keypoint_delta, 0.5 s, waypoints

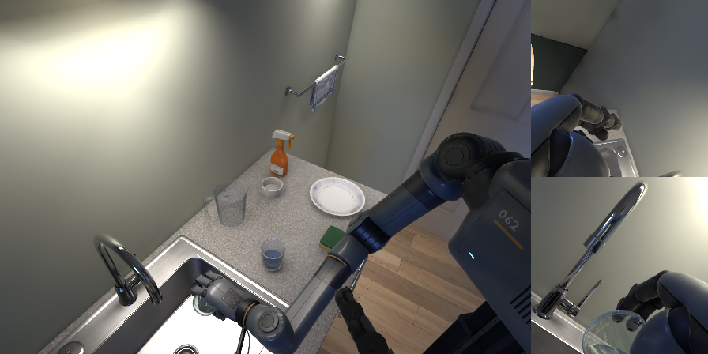R -132 758 376, -46 81 36, -64 -58 50, 61, tips 18 7 124, 27 83 125, 6 85 125, -16 81 121. L 40 291 99, -49 35 80, 72 -36 60, 96, tips 17 13 122, 29 -106 124, 6 -107 125, -18 -107 121. Camera 910, 2 66 75, 100 -3 0

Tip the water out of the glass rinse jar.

R494506469498470568509478524t501538493i499479497m500488498r500496499 L501500500500499500500499500
